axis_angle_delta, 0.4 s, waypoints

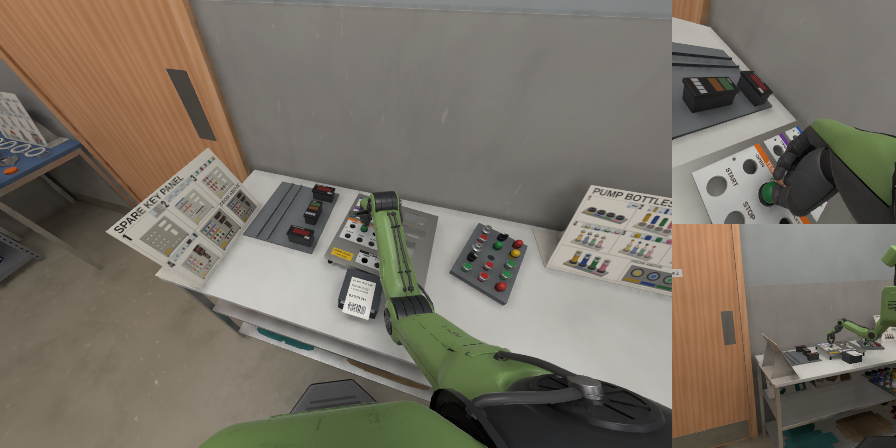R 645 -169 104, 0 0 -100, 100 -4 0, 5, tips 16 37 123, 23 57 124, 6 58 124, -10 41 63. Base. Camera 127 -8 721, 64 -7 -76, -10 -99 0

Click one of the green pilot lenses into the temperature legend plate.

position: 0.0 0.0 -0.2; rotation: -0.77 0.46 -0.44 0.1; gripper: 0.0; thumb: -0.1 0.1 0.1; index: 0.0 -0.6 0.1; middle: 0.0 -0.5 0.1; ring: 0.0 -0.1 0.3
base: 0.0 0.0 0.0
